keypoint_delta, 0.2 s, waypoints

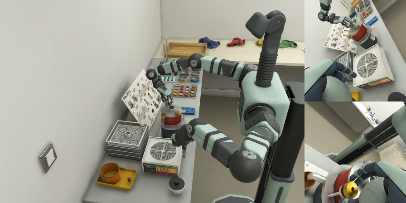R 46 904 1364, 0 100 0, 84 0 -55, 36, tips 13 15 105, 20 63 105, 5 63 105, -9 33 56. L 84 825 851, 0 100 0, 31 0 -95, 41, tips 13 -2 104, 12 -76 106, 5 -37 63, -8 -34 56. Base. Camera 1118, -3 55 84, 100 5 0

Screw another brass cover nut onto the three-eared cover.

R500500500486499474513499526t500500500m500500500r500500499 L500500500499500504502500495t500500500i500501500m500500501r500500499 B500500500
